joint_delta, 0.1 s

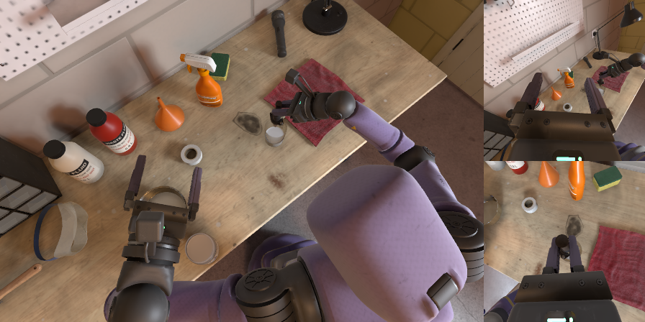R joints 49 28 -44 98 -124 62 -3, 457 -13 209, 51 60 -62, 76 -65 0, 14. L joints 33 64 52 139 -85 88 5, 248 246 510, 93 -36 -7, -36 -85 -38, 68. Torso joints 504. Camera 94 168 895, 34 -6 -94, -28 -96 -4

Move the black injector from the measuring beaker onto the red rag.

R500500500499501500499486
